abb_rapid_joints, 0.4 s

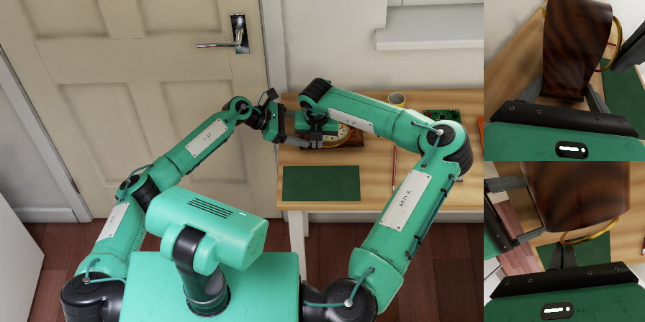R joints 101 34 -112 89 -83 71 56, 668 -191 84, 8 1 -100, -7 -100 -2, 5. L joints 65 2 -65 46 -70 53 -68, 748 -154 36, 5 -87 -50, -100 -5 0, 80. Torso joints 548. Camera -457 -212 1540, 59 12 -80, 6 -99 -11
T_ROB_R: MoveAbsJ [101.4,34.2,-112.1,88.6,-83.4,71.2,56.2], vmax, fine, tool0;
T_ROB_R: g_MoveTo 4.7;
T_ROB_L: MoveAbsJ [65.0,2.1,-65.4,46.0,-70.3,53.3,-68.1], vmax, fine, tool0;
T_ROB_L: g_MoveTo 80.0;
Set_torso [547.8];

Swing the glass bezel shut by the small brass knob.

T_ROB_R: MoveAbsJ [100.7,31.0,-111.9,83.2,-82.5,71.9,66.6], vmax, fine, tool0;
T_ROB_R: g_MoveTo 4.3;
T_ROB_L: MoveAbsJ [65.0,2.0,-65.4,45.9,-70.3,53.3,-68.2], vmax, fine, tool0;
T_ROB_L: g_MoveTo 72.0;
